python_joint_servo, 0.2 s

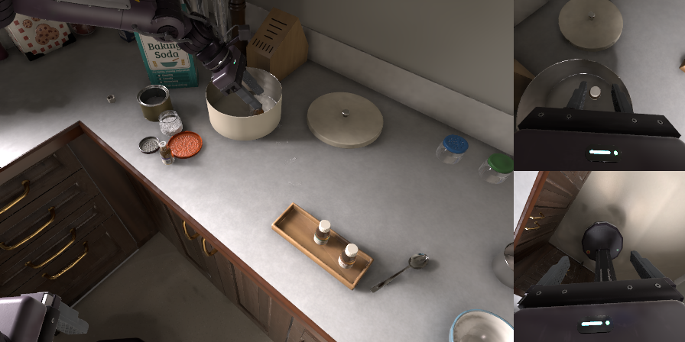R joints 157 13 -112 121 -46 52 -153, 307 15 272, 0 0 -100, 0 -100 0, 110. L joints -15 103 -13 76 -23 27 88, 529 626 95, 62 -11 -78, -16 -99 1, 44. Torso joints 775. Camera 498 -16 645, 3 60 -80, 100 -6 -1
right.servo_j([2.735, 0.226, -1.953, 2.120, -0.800, 0.903, -2.671])
right.gripper.move(0.110)
left.servo_j([-0.257, 1.792, -0.229, 1.325, -0.410, 0.464, 1.528])
left.gripper.move(0.044)
torso.move(0.775)

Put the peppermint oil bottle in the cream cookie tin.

right.servo_j([2.734, 0.226, -1.955, 2.120, -0.800, 0.902, -2.672])
left.servo_j([-0.153, 1.836, -0.262, 1.447, -0.458, 0.396, 1.590])
